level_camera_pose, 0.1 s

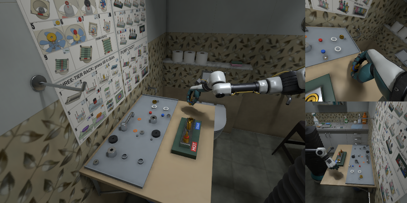R 222 539 805, -25 96 -10, -39 0 92, 19, tips 14 29 124, 24 63 125, 7 63 125, -10 43 56, -22 42 50. Base. Camera 638, -2 55 84, 100 3 0
R556635451475596490461500592019t500500500i500500500m500500500r500500500l500500500 B500500500

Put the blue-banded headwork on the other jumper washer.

R554632445480596481430500572005t501520493i498491497m499490496r500499500
